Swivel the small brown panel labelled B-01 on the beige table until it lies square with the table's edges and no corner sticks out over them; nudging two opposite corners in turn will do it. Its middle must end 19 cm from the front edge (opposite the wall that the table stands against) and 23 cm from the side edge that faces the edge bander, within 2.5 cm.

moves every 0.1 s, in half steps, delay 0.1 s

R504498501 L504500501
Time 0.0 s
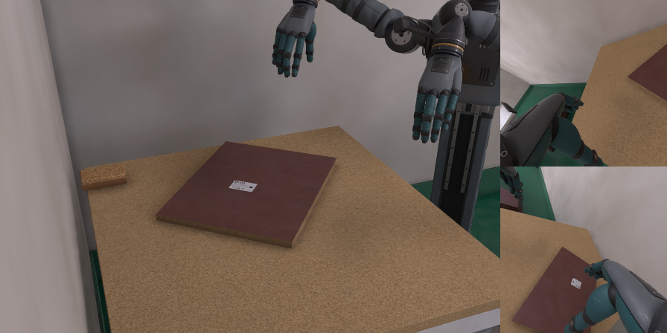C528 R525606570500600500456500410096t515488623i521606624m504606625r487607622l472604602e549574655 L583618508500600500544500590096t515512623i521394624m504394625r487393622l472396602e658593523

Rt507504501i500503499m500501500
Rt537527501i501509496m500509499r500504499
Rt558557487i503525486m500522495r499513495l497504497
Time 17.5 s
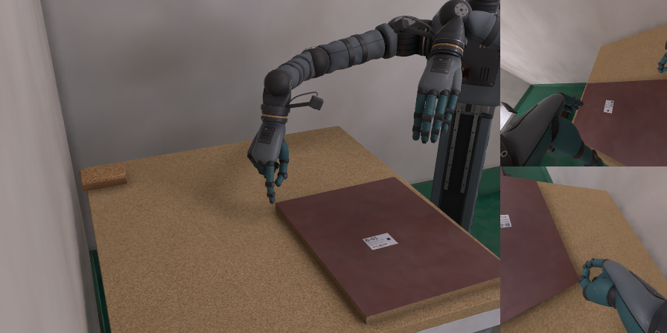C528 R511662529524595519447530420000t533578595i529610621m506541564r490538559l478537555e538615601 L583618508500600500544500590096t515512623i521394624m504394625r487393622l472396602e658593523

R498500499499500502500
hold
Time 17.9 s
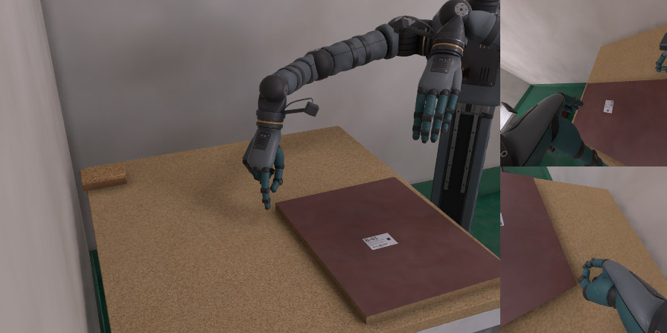C528 R509664527524595520447530420000t533578595i529610621m506541564r490538559l478537555e539615598 L583618508500600500544500590096t515512623i521394624m504394625r487393622l472396602e658593523

hold
R506498502
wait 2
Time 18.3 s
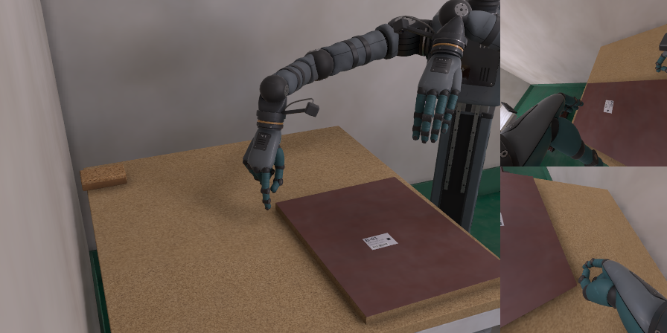C528 R509664527524595520447530420000t533578595i529610621m506541564r490538559l478537555e539615598 L583618508500600500544500590096t515512623i521394624m504394625r487393622l472396602e658593523

R509516503
R514532503
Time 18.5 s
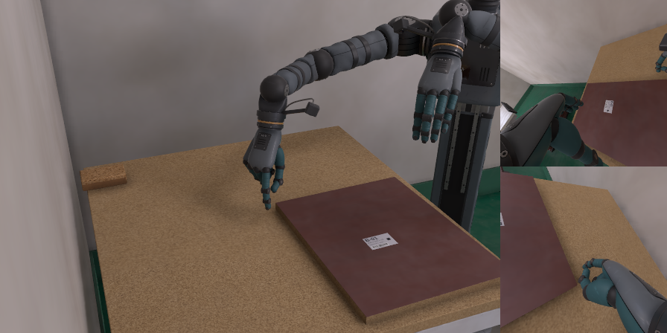C528 R509664527524595519447530420000t533578595i529610621m506541564r490538559l478537555e539615598 L583618508500600500544500590096t515512623i521394624m504394625r487393622l472396602e658593523

R519530507
R522518508
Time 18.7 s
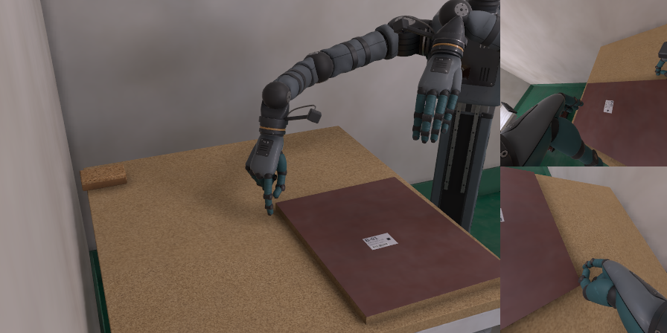C528 R511669527524595520447530420000t533578595i529610621m506541564r490538559l478537555e539617598 L583618508500600500544500590096t515512623i521394624m504394625r487393622l472396602e658593523

R526508512
R527500512
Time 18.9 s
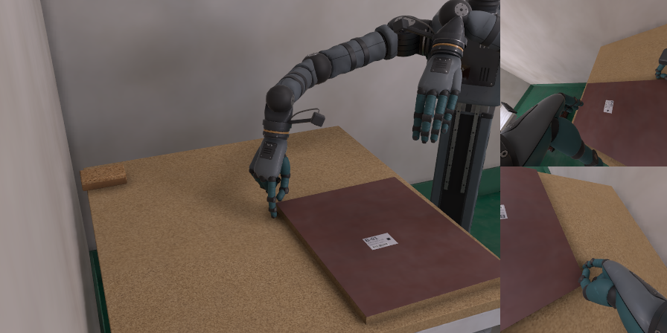C528 R513670528524595519447530420000t533578595i529610621m506541564r490538559l478537555e539618601 L583618508500600500544500590096t515512623i521394624m504394625r487393622l472396602e658593523

R527498514
R527498514
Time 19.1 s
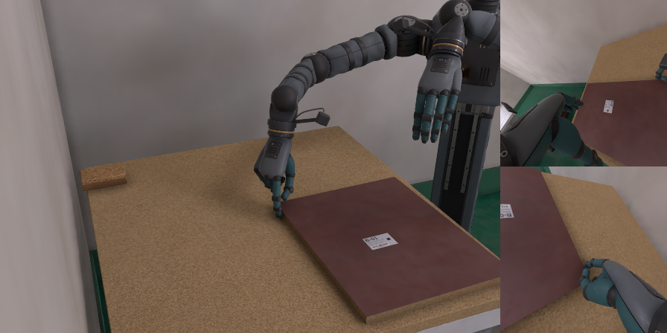C528 R516670529523595519447529420000t533578595i529611621m506541564r490538559l478537555e538619603 L583618508500600500544500590096t515512623i521394624m504394625r487393622l472396602e658593523

R525500513i500498501
R520498510501498498500i502497502
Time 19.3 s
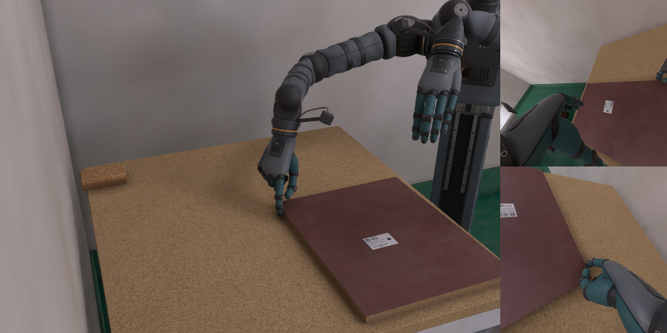C528 R518670531523595519446529421000t533578595i528615619m506541564r490538559l478537555e537619606 L583618508500600500544500590096t515512623i521394624m504394625r487393622l472396602e658593523

R515498506i502494503
hold
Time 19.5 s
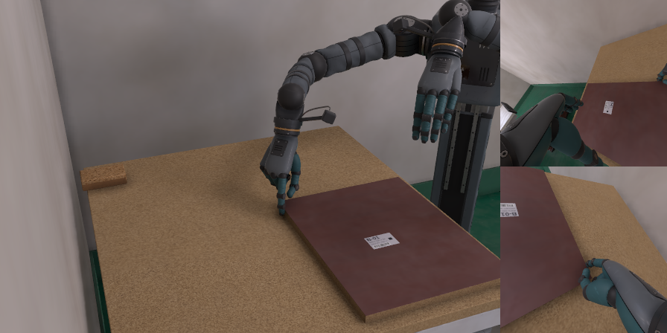C528 R519670532524595519446529421000t533578595i527616619m506541564r490538559l478537555e537619607 L583618508500600500544500590096t515512623i521394624m504394625r487393622l472396602e658593523

R493498495i503493503
R479492492i503493503
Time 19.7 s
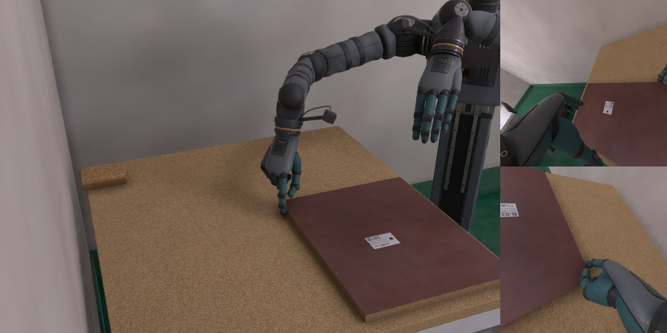C528 R519670532524595519447529421000t533578595i528613620m506541564r490538559l478537555e537619608 L583618508500600500544500590096t515512623i521394624m504394625r487393622l472396602e658593523

R485472499496498505500i501494502
R500452511491498512500i499499500e489480524
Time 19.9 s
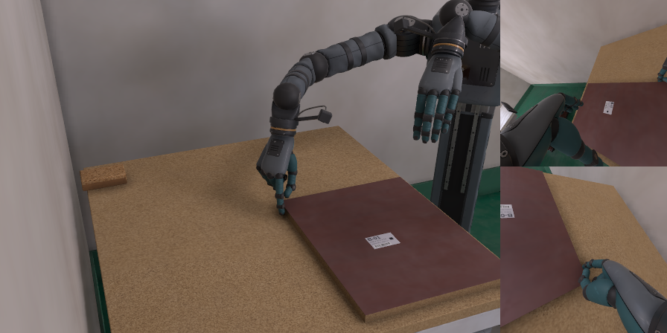C528 R516669530524595519447529420000t533578595i530608622m506541564r490538559l478537555e537619605 L583618508500600500544500590096t515512623i521394624m504394625r487393622l472396602e658593523

R515436529488498515500i499502499e482472553
R524428543487498517500e484476567
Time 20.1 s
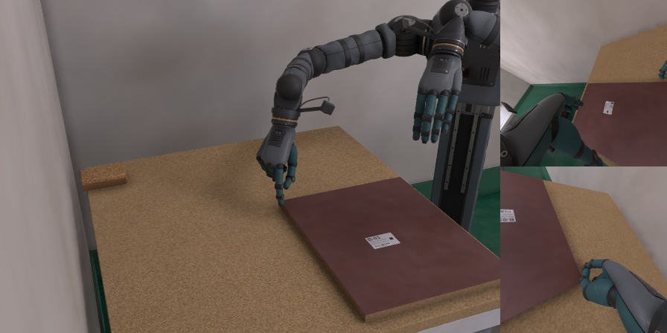C528 R516663532518597516446523419000t533578595i529607622m506541564r490538559l478537555e536617609 L583618508500600500544500590096t515512623i521394624m504394625r487393622l472396602e658593523

R527434548487498517500
R526442546487498517500
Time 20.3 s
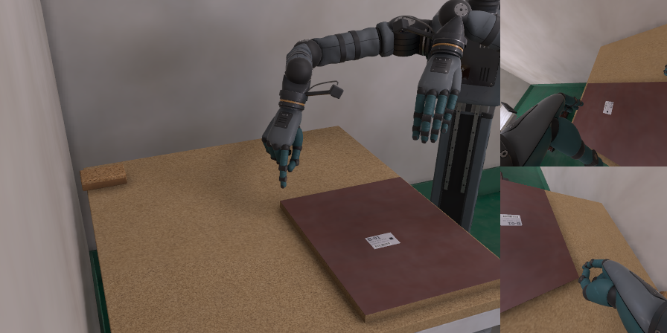C528 R519655537511599511446515417000t533578595i529609622m506541564r490538559l478537555e534614617 L583618508500600500544500590096t515512623i521394624m504394625r487393622l472396602e658593523

R520456537491498512500
R516468527495500509500
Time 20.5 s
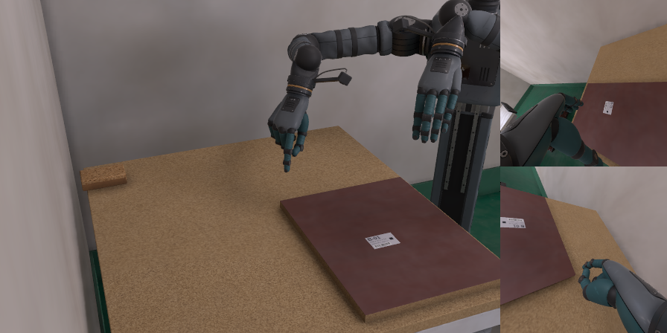C528 R521649542505600506445508417000t533578595i529609622m506541564r490538559l478537555e533612625 L583618508500600500544500590096t515512623i521394624m504394625r487393622l472396602e658593523

R510482512
hold
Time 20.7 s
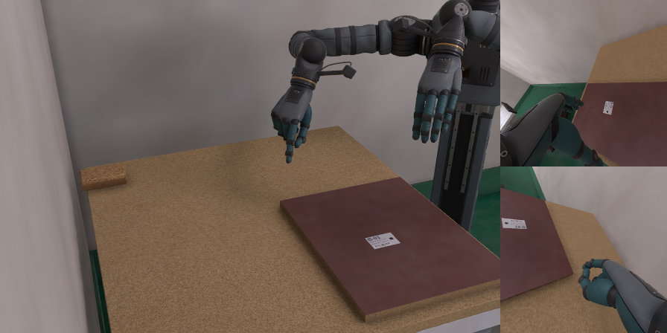C528 R522646544502600504445505417000t533578595i529609622m506541564r490538559l478537555e533610629 L583618508500600500544500590096t515512623i521394624m504394625r487393622l472396602e658593523

hold
hold
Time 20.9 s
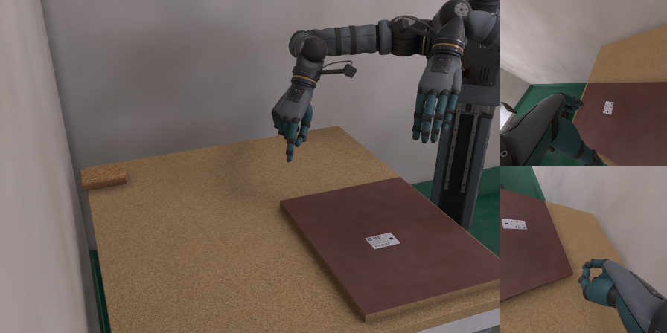C528 R522646544503600504445505417000t533578595i529609622m506541564r490538559l478537555e533610629 L583618508500600500544500590096t515512623i521394624m504394625r487393622l472396602e658593523

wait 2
R502498501
hold
R502498501
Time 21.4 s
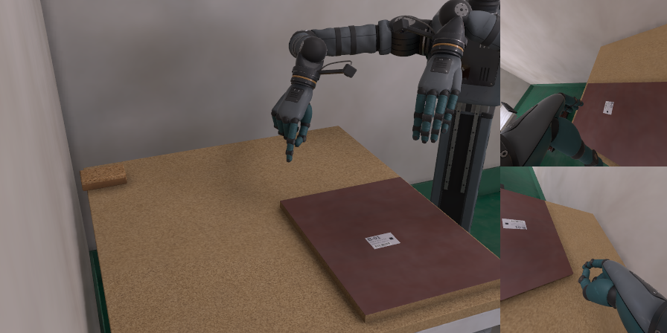C528 R522646544503600504445505417000t533578595i529609622m506541564r490538559l478537555e533610629 L583618508500600500544500590096t515512623i521394624m504394625r487393622l472396602e658593523

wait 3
Rt500494508i498500500m500499504
Rt497472524i496499501m500500523r500496511l501498504
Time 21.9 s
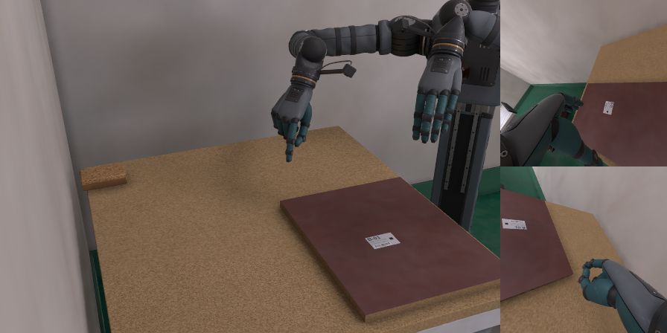C528 R522646544503600504445505417000t533578595i529609622m506541564r490538559l478537555e533610629 L583618508500600500544500590096t515512623i521394624m504394625r487393622l472396602e658593523

Rt491443531i494497502m499526553r499507542l501498527
Rt487429521i494496502m498559554r497547561l498521550
